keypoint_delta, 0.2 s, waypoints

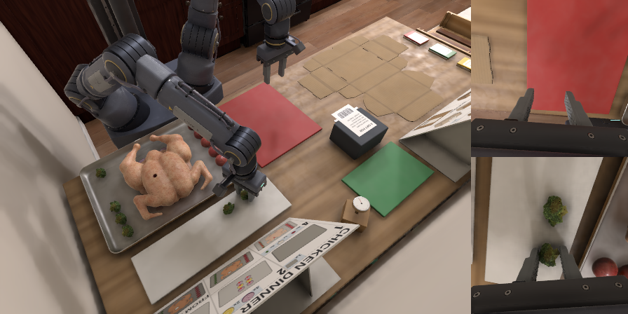R -20 718 374, 0 100 0, -81 0 59, 31. L 86 604 741, 0 100 0, -83 0 -56, 49. Base. Camera 742, -6 82 57, 100 7 0

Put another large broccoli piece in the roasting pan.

R496483500499499503506500497 L500500500 B500500500
